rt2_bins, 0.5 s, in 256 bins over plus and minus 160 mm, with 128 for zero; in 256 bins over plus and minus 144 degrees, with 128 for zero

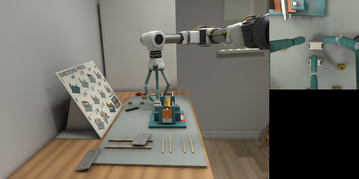R 437 -393 67, 0 0 -100, 79 -62 0, 44, tips 0 -29 200, 24 14 200, -25 14 200. Base. Camera 556 721 379, -1 -97 -23, -100 2 -6

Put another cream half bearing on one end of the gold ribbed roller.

0 129 126 124 128 128 128 190 128 128 128 128 128 128 128 128 128 128 128 128
